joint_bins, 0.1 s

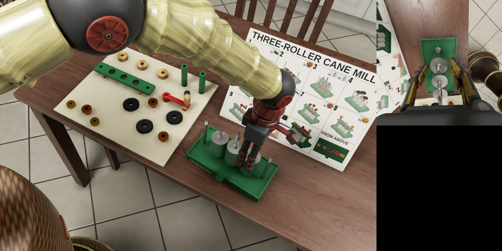R joints 4 42 23 71 0 43 -123, 724 -45 109, 0 0 -100, -88 -48 0, 62. Torso joints 258. Camera 356 -373 898, 26 51 -82, 90 -44 1

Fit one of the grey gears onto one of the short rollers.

125 121 128 133 128 130 136 121 128
